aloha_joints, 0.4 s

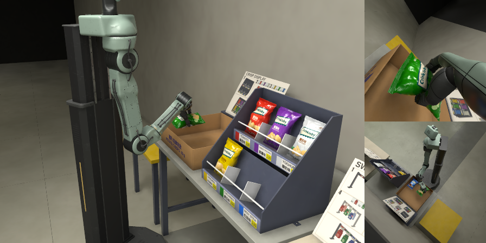R joints -77 1 122 37 -78 -61, 61 508 910, 2 45 -89, -75 59 29, 71, tips 19 12 149, 30 102 150, 8 103 150, -13 49 76. Torso joints 620. Base. Camera 1146 -1014 1562, -56 76 -33, 81 59 -1
[-1.337, 0.025, 2.133, 0.651, -1.370, -1.073, 0.62, 0.019, 0.012, 0.149, 0.030, 0.102, 0.150, 0.008, 0.103, 0.150, -0.013, 0.049, 0.076, 0.620, 0.000, 0.000, 0.000]

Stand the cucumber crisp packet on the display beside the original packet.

[-1.337, 0.025, 2.136, 0.648, -1.374, -1.071, 0.60, 0.019, 0.013, 0.149, 0.031, 0.102, 0.150, 0.008, 0.102, 0.150, -0.013, 0.049, 0.078, 0.620, 0.000, 0.000, 0.000]
